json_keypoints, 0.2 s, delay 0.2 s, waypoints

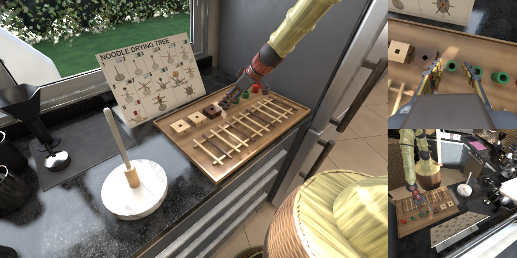R 625 -140 46, 48 16 -86, 33 -94 0, 54. Camera 115 404 536, 61 -43 -67, -58 -81 -1
{"arm": {"points": [567.9, -159.4, 150.2, 612.8, -104.6, 46.4, 637.1, -174.9, 46.5]}}

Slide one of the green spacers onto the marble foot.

{"arm": {"points": [567.2, -159.4, 148.7, 617.8, -120.6, 45.0, 630.9, -158.8, 45.1]}}
